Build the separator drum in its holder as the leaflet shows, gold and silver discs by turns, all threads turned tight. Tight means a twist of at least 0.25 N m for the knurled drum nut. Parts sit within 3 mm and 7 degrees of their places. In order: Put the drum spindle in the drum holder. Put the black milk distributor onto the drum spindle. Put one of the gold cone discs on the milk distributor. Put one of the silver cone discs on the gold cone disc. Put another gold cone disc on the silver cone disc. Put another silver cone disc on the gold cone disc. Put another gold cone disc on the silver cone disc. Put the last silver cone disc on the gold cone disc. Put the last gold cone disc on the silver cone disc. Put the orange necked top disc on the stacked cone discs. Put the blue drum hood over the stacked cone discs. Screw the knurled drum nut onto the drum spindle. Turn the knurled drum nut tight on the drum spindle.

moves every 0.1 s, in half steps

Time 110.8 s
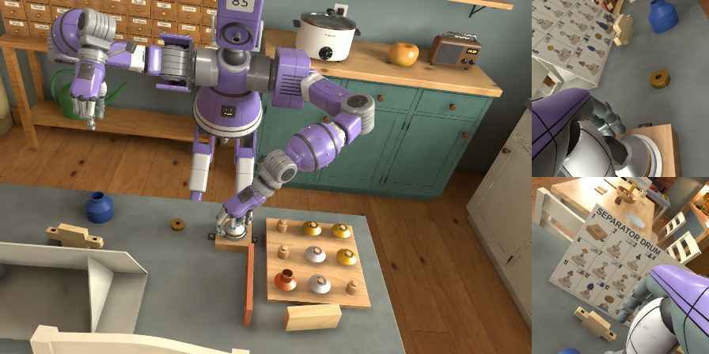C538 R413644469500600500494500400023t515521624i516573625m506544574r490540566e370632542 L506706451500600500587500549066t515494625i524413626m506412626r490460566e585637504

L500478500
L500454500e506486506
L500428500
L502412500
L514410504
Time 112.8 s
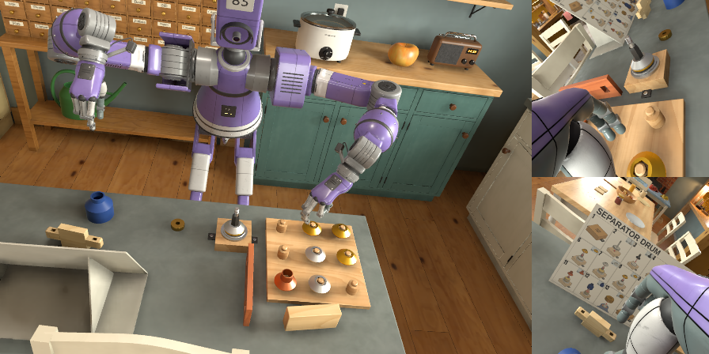C538 R413644469500600500494500400023t515521624i516573625m506544574r490540566e370632543 L564697462499600499580501560066t515494625i524413626m506412626r490460566e614640542

hold
hold
L500518500
L498538500
L498550502
L500550500
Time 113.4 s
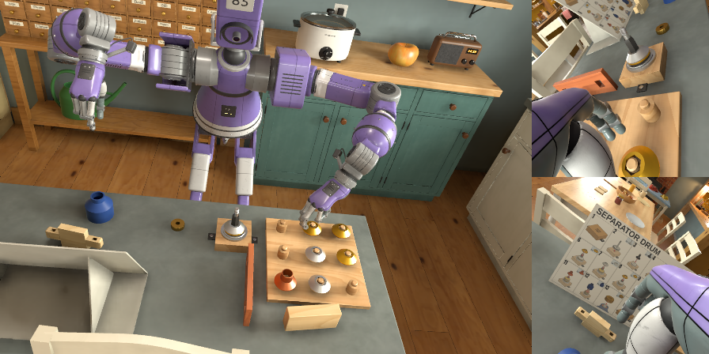C538 R413644469500600500494500400023t515521624i516573625m506544574r490540566e370632543 L564704462500600499580501560066t515494625i524413626m506412626r490460566e614642541

L500542500
L500532500
L500518500
hold
hold
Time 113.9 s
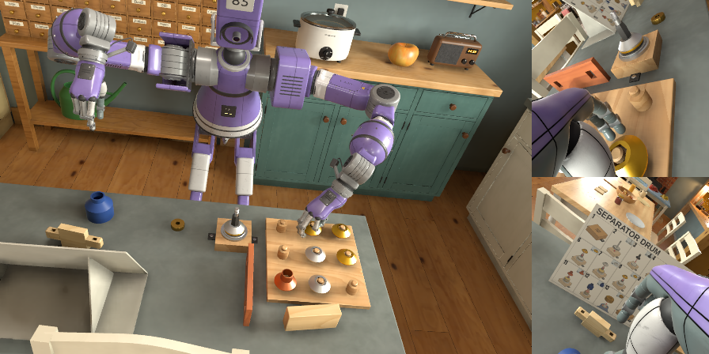C538 R413644469500600500494500400023t515521624i516573625m506544574r490540566e370632543 L564711462500600499580501560066t515494625i524413626m506412626r490460566e613644539

hold
Lt500496500i500504500m500505500
hold
Li500504500m500505500
Lt500497500i500504500m500505500
Lt500497500i500504500
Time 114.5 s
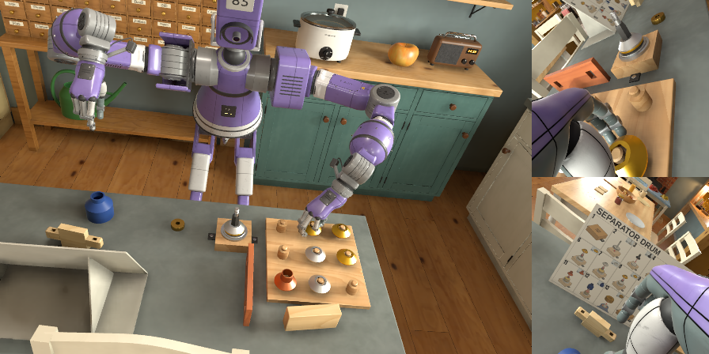C538 R413644469500600500494500400023t515521624i516573625m506544574r490540566e370632543 L564711462500600499580501560055t515489625i524418626m506419626r490460566e613643539

Lt500497500
Lt500499500i500501500
Lt500498500m500502499r500500499
L500490500i500501500m500503499r500500498
L500472500r500500497
L496452500t500497500m500502500
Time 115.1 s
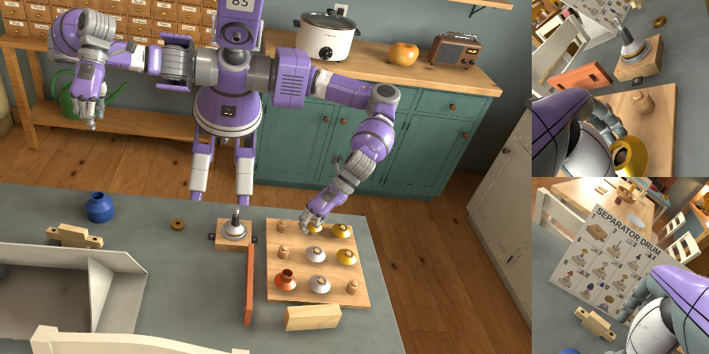C538 R413644469500600500494500400023t515521624i516573625m506544574r490540566e370632543 L564707462499600499580501560054t515489625i524420626m506421625r490460563e613643540

L488440498500498502500
L470434493502492500500
L444436488502486500500
L420438483500482500500
L409448483500480500500
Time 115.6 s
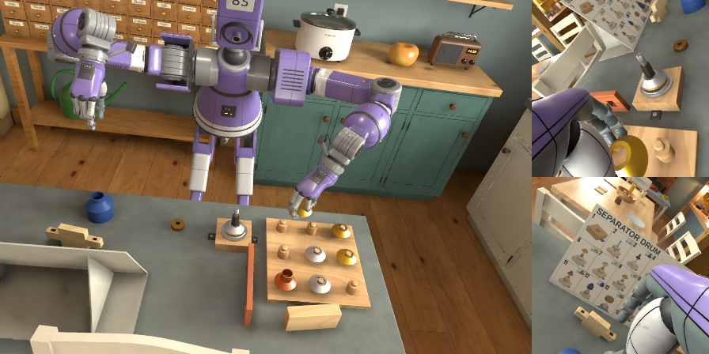C538 R413644469500600500494500400023t515521624i516573625m506544574r490540566e370632543 L550690459499600499573501568054t515489625i524420626m506421626r490460563e611636536

L407458483500480500500
L403464481500478500500
L401470481502478500500
L401476481502478500500
L399482481500476500500e432464436
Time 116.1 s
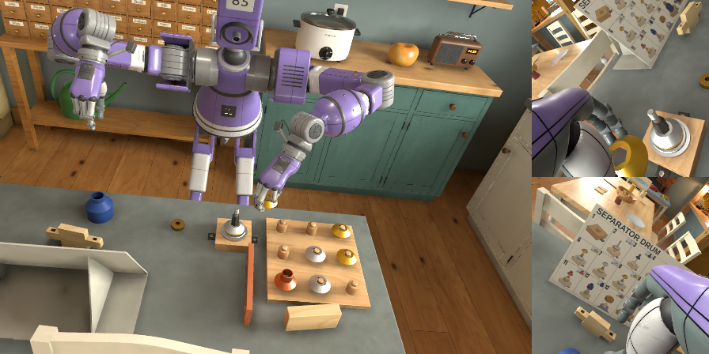C538 R413644469499600500494500400023t515521624i516573625m506544574r490540566e370632543 L523682454500600501558499582054t515489625i524420626m506421626r490460563e598623520

L399488481500476500500
L412500485500480502500
L440510490498486502500
L470514495
L490506498500498500500
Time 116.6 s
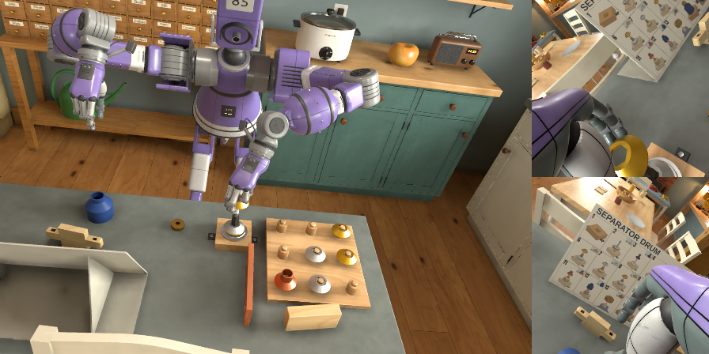C538 R413644469500600500494500400023t515521624i516573625m506544574r490540566e370632543 L506683451500600500547500589054t515489625i524420626m506421626r490460563e583619508

hold
hold
hold
L500522500
L500544500498500500500
L500560500
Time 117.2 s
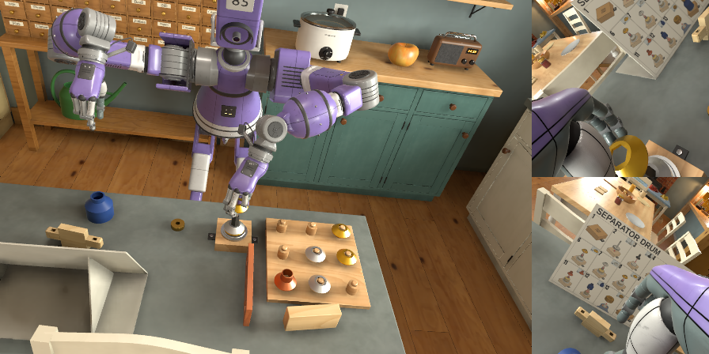C538 R413644469500600500494500400023t515521624i516573625m506544574r490540566e370632543 L506687451500600500546500589054t515489625i524420626m506421626r490460563e582620507

L500562500e502536488
L498548500
L500534500
L500524500
L500526500
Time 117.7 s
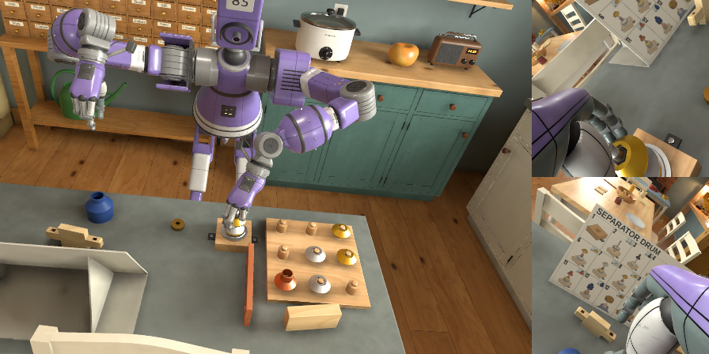C538 R413644469500600500494500400023t515521624i516573625m506544574r490540566e370632543 L506699451500600500546500589054t515489625i524420626m506421626r490460563e582627504

L500530500
L500532500
L500520500
hold
hold
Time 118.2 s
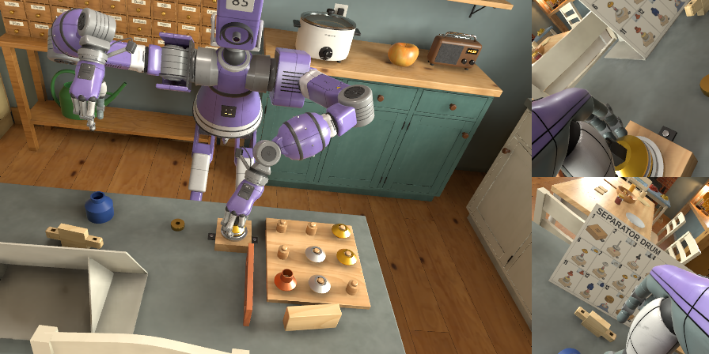C538 R413644469500600500494500400023t515521624i516573625m506544574r490540566e370632543 L506705451500600500546500589054t515489625i524420626m506421626r490460563e581630503

hold
Lt500499500m500501500
Lt500499500m500501500
Lt500501500i500499500m500499500
Lt500502500i500498500m500498500
Lt500503500i500497500m500497500
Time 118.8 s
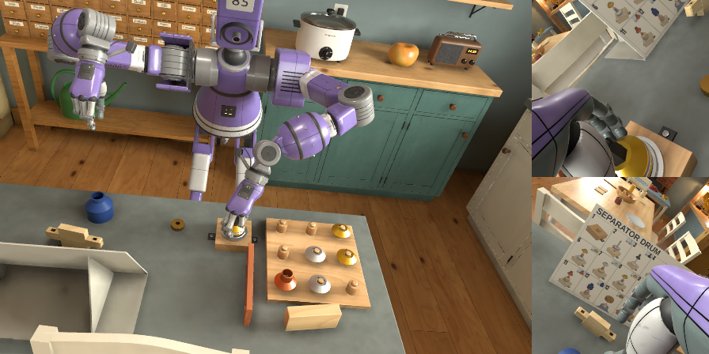C538 R413644469500600500494500400023t515521624i516573625m506544574r490540566e370632543 L506705451500600500546500589056t515490625i524419626m506419626r490460563e581630503

Lt500503500i500496500m500497500
Lt500504500i500494500m500494500r500500501
Lt500502500i500496500r500500502
Lr500500503
hold
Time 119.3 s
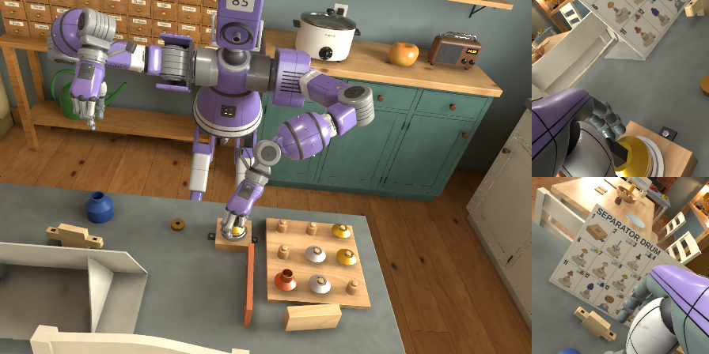C538 R413644469500600500494500400023t515521624i516573625m506544574r490540566e370632543 L506705451500600500546500589066t515494625i524413626m506413626r490460565e581630503

hold
hold
L500486500
L500462500
L500434500e510478512
L500410500e515478517
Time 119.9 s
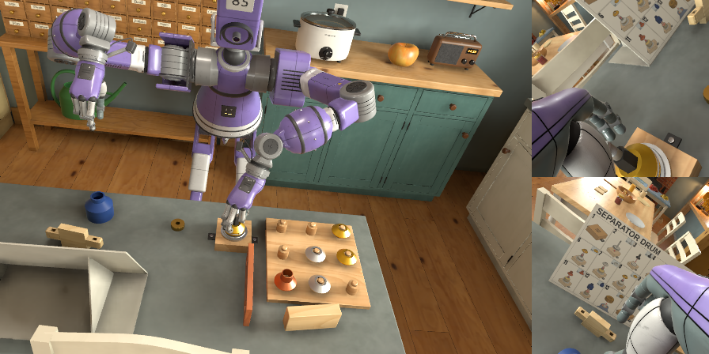C538 R413644469500600500494500400023t515521624i516573625m506544574r490540566e370632543 L506697450500600499546501589066t515494625i524413626m506413626r490460566e583627505

L520418497e521476523
L554446486500502500500e537484533
L583482479e549506538
L597506475e551520538
L599520475
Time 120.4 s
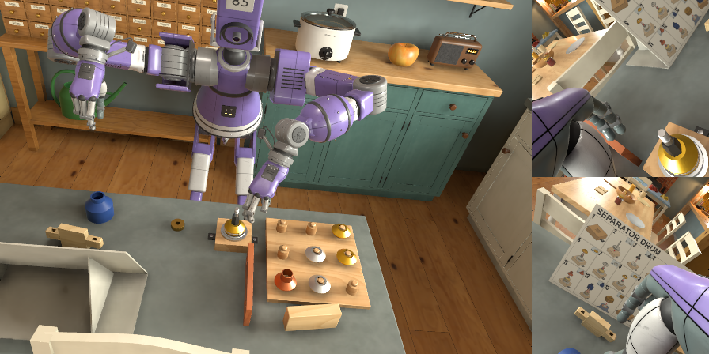C538 R413644469500600500494500400023t515521624i516573625m506544574r490540566e370632543 L522685447500600499547501588066t515494625i524413626m506413626r490460566e593625513

L603524475
L601526475
L601528475
L597530477
L597532477
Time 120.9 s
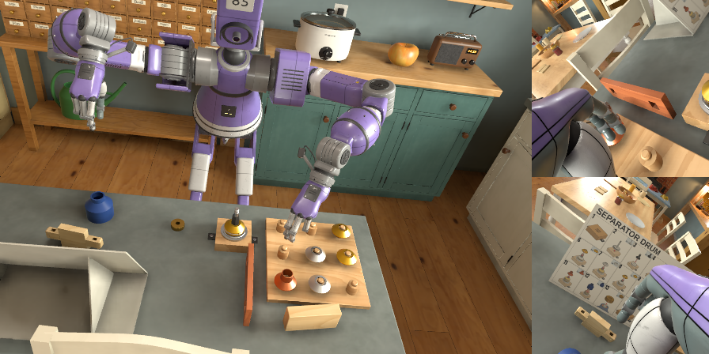C538 R413644469500600500494500400023t515521624i516573625m506544574r490540566e370632543 L550693440499600500547501588066t515494625i524413626m506413626r490460566e602632522

L583526479498502500500
L563520484
L536510491
L514504496
hold
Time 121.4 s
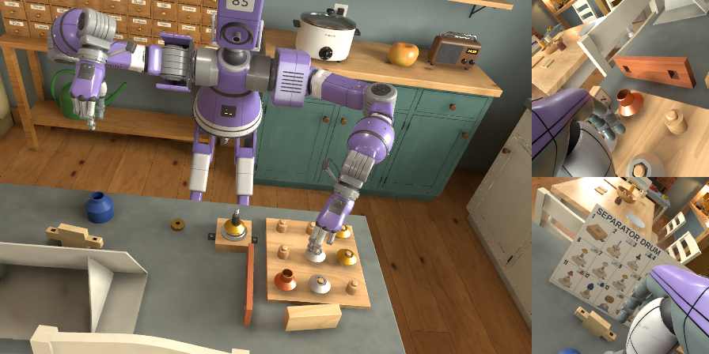C538 R413644469500600500494500400023t515521624i516573625m506544574r490540566e370632543 L564697437499600499548501588066t515494625i524413626m506413626r490460566e605636525

hold
L500518500
L502538500500498500500
L502550502
L500550502
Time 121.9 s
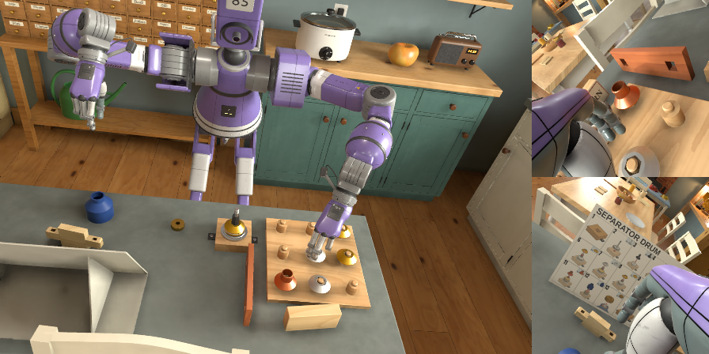C538 R413644469500600500494500400023t515521624i516573625m506544574r490540566e370632543 L564704437499600499547501588066t515494625i524413626m506413626r490460566e605638524

L500542500
L500532500
L500516500
hold
L500500500
hold
Lt500499500i500501500m500503500
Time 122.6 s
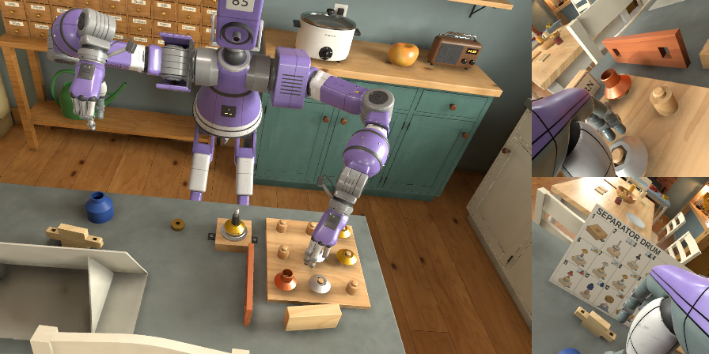C538 R413644469500600500494500400023t515521624i516573625m506544574r490540566e370632543 L564711437499600499547501588066t515494625i524413626m506413626r490460566e604640523

Lt500497500i500503500m500505500
hold
Lt500497500i500504500m500505500
Lt500497500i500504500
Li500504500
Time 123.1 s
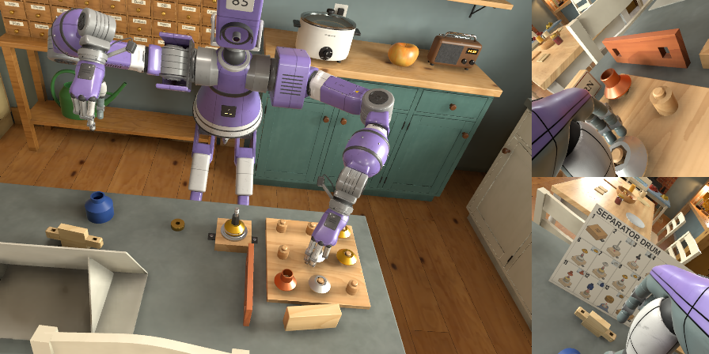C538 R413644469500600500494500400023t515521624i516573625m506544574r490540566e370632543 L564711437499600499547501588058t515491625i524417626m506419626r490460566e604640523

Lt500497500i500503500
Lt500497500
Lt500501500m500501500
Lt500499499i500502499m500503499r500500499
L500496500r500500498
L500482500t500497500i500502500
L498464500r500500498
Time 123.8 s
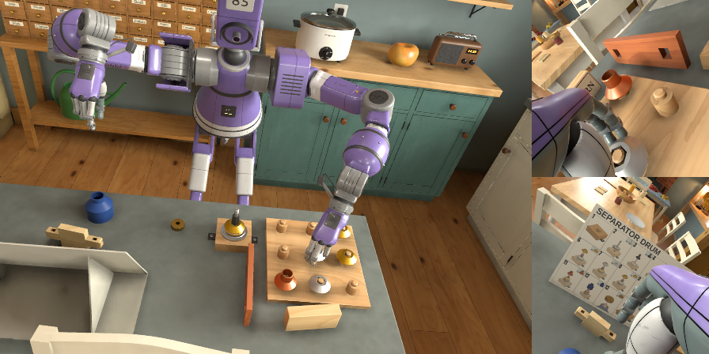C538 R413644469500600500494500400023t515521624i516573625m506544574r490540566e370632543 L564710437499600499547501588053t515490624i524421625m506421625r490460564e604640523

L488452504502498500500t500496500
L472448507e500482502
L444446512500496500500
L421450519500494500500
L411454523500494498500
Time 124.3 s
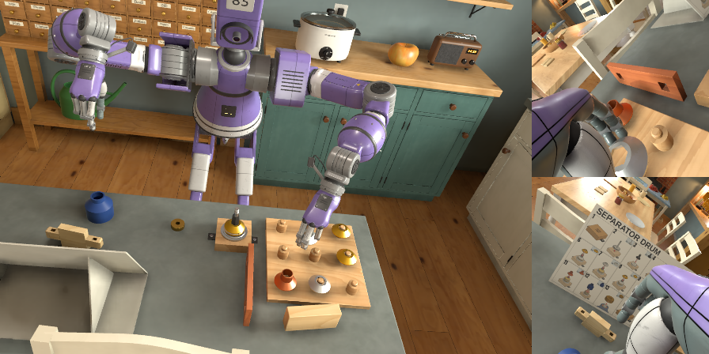C538 R413644469500600500494500400023t515521624i516573625m506544574r490540566e370632543 L553696439499600499544501590053t515489624i524421626m506421625r490460563e603633523

L409458521502494498500
L407462521502494500500e469472471
L407464523502494500500
L407468523500492500500
L403470523500492500500
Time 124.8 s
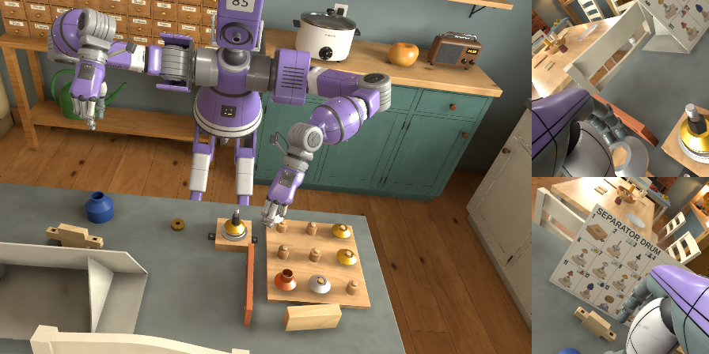C538 R413644469500600500494500400023t515521624i516573625m506544574r490540566e370632542 L528686445500600500538500592053t515489624i524421626m506421625r490460563e594624515

L403476525500494500500e447474462
L409482523500494500500
L431496518500494500500
L456508511
L480508505
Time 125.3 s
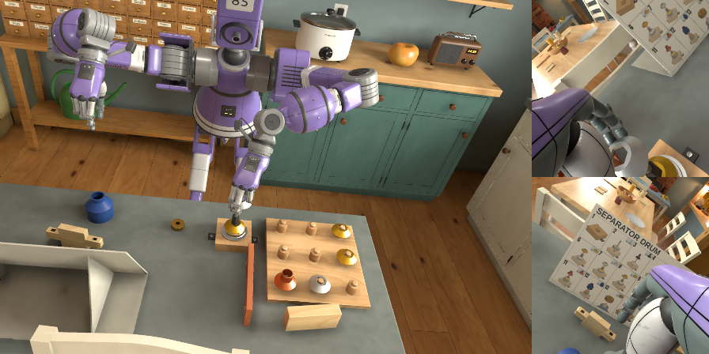C538 R413644469500600500494500400023t515521624i516573625m506544574r490540566e370632543 L507683451501600500533500594053t515489624i524421626m506421625r490460563e581618507

hold
L500500500500500502500
hold
L500504498
L500522498
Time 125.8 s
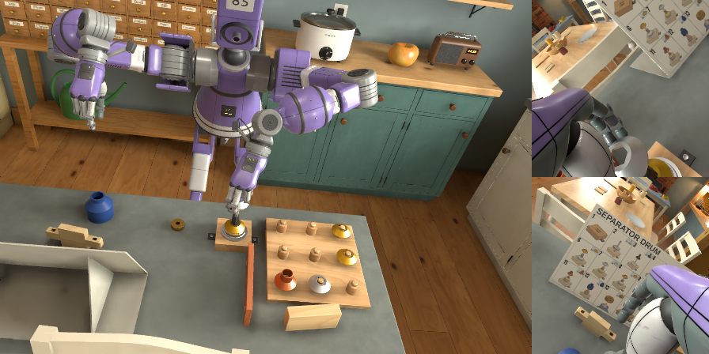C538 R413644469500600500494500400023t515521624i516573625m506544574r490540566e370632543 L507683451500600500533500594053t515489624i524421626m506421625r490460563e581619507

L498542498e502534488
L498554500e505554484
L500558500500498500500
L500548500
L500534500
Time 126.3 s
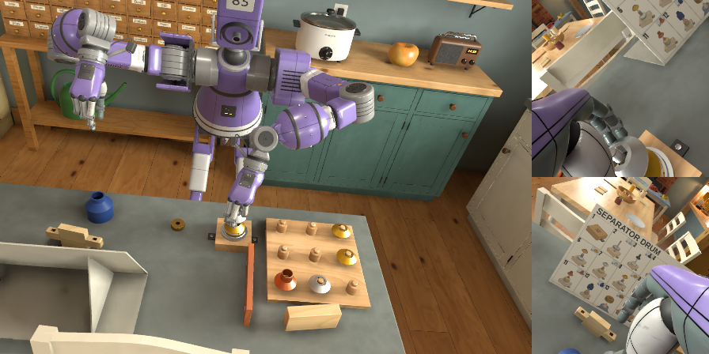C538 R413644469500600500494500400023t515521624i516573625m506544574r490540566e370632543 L506696450500600500533500595053t515489624i524421626m506421625r490460563e581628503

L500524500
L500524500
L500526500
L500528500
L500520500
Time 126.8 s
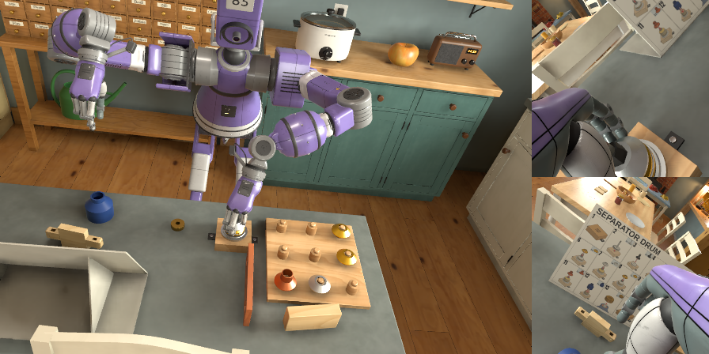C538 R413644469500600500494500400023t515521624i516573625m506544574r490540566e370632543 L506704450500600500533500595053t515489624i524421626m506421625r490460563e580632502

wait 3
Lt500499500m500501500
Lt500501500i500501500m500501500
Li500499500m500499500
Lt500501500i500498500m500498500
Lt500502500i500497500m500497500
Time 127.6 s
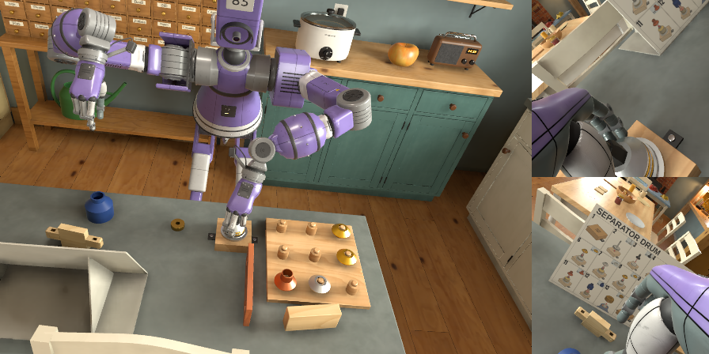C538 R413644469500600500494500400023t515521624i516573625m506544574r490540566e370632543 L506704450500600500533500595055t515490624i524420626m506420625r490460563e580632502

Lt500503500i500496500m500497500
Lt500504500i500493500m500494500r500500501
Lt500502500r500500502
Lm500496500
Lr500500502
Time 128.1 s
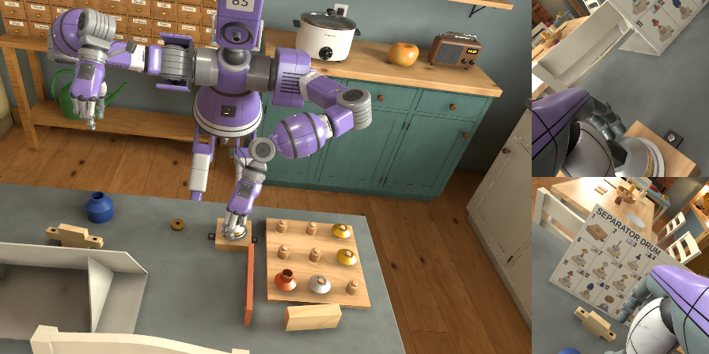C538 R413644469500600500494500400023t515521624i516573625m506544574r490540566e370632543 L506704450500600500533500595066t514494624i524413626m506413625r490460565e580632502

hold
hold
L500486500
L500464500
L500436500e510470512
L500414500e509460516
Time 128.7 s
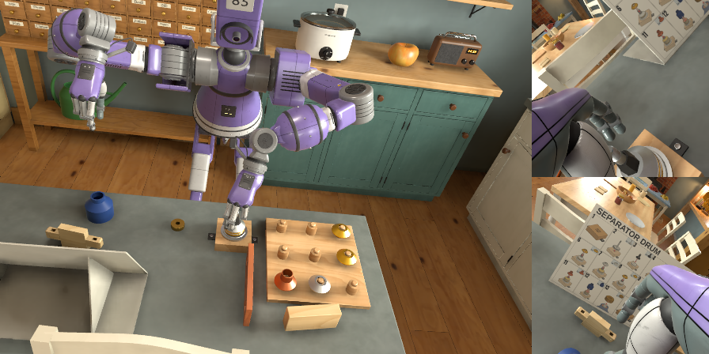C538 R413644469500600500494500400023t515521624i516573625m506544574r490540566e370632543 L506694450500600500533500595066t514494624i524413626m506413625r490460566e581628503

L520416503e523460527
L554446508e545478539
L584474511e568498554
L598500515
L602510515
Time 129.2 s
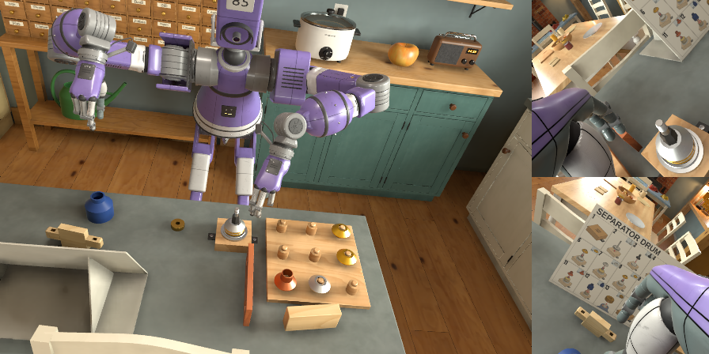C538 R413644469500600500494500400023t515521624i516573625m506544574r490540566e370632543 L525685453500600500533500594066t514494624i524413626m506413625r490460566e594624515

L604516515
L604518513500498500500
L602520513e554534570
L602520515e548534572
L600520515e540534569
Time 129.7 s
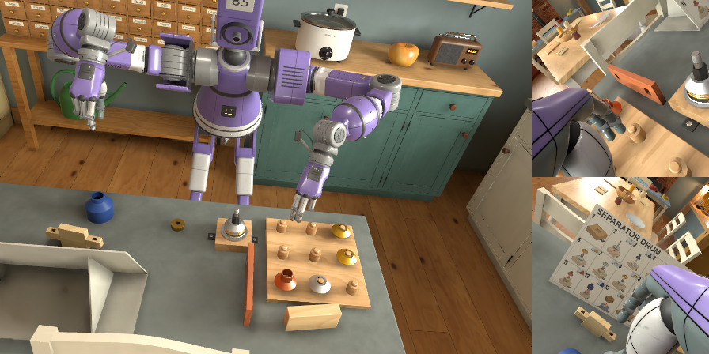C538 R413644469500600500494500400023t515521624i516573625m506544574r490540566e370632543 L553690457500600499532501595066t514494624i524413626m506413625r490460566e610632534

L602520513
L602522513
L602522513
L598522513500498500500
L584518513
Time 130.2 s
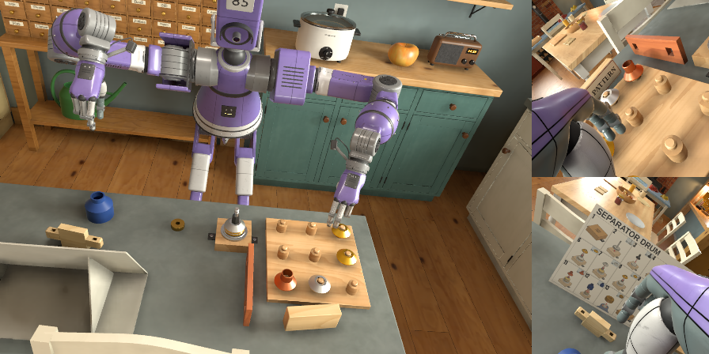C538 R413644469500600500494500400023t515521624i516573625m506544574r490540566e370632543 L577695461499600499532501595066t514494624i524413626m506413625r490460566e617640551

L562516510500500500500
L536510505
hold
L502500500
hold
hold
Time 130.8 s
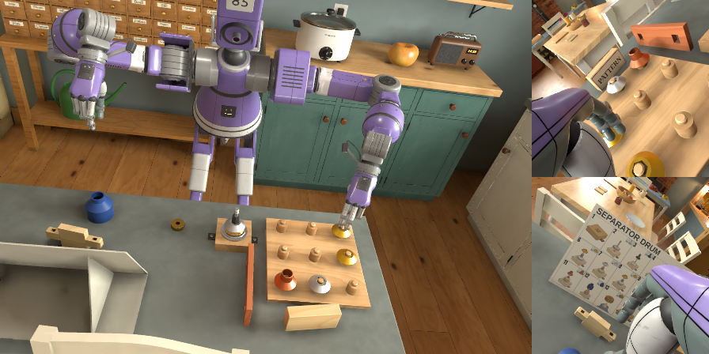C538 R413644469500600500494500400023t515521624i516573625m506544574r490540566e370632543 L586697462499600499532501595066t514494624i524413626m506413625r490460566e618642555

L500518498
L500538498
L500550500500498500500
L500550500
L500542500
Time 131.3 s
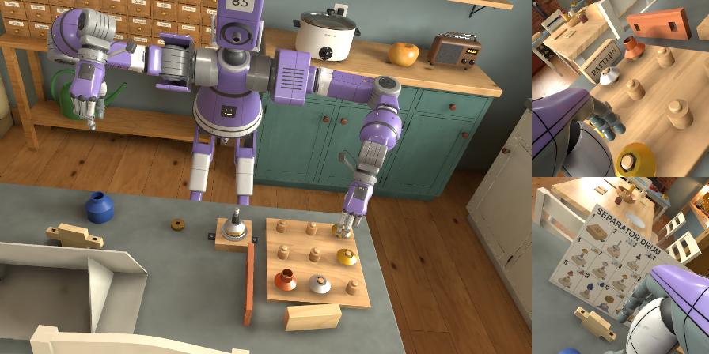C538 R413644469500600500494500400023t515521624i516573625m506544574r490540566e370632542 L586707462499600499531501595066t514494624i524413626m506413625r490460566e617643554

L500530500
L502516502
hold
L500500500
hold
hold
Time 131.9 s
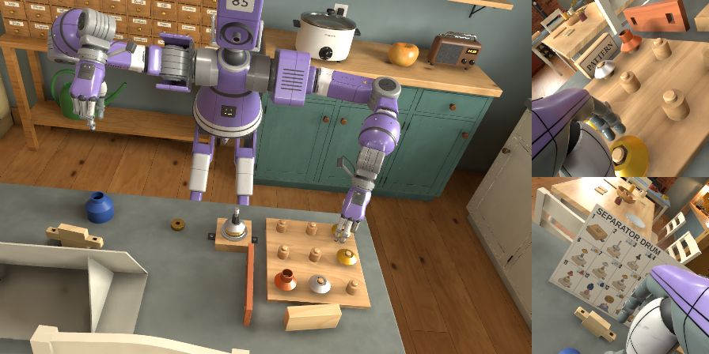C538 R413644469500600500494500400023t515521624i516573625m506544574r490540566e370632542 L587711462499600499531501595066t514494624i524413626m506413625r490460566e617643553

hold
Lt501494500i500504500m500505500
hold
Li500504500m500505500
Lt500496500i500504500m500504500
Lt499500500i500500499m500501500
Lt500498500i500501500m500501500r500500499
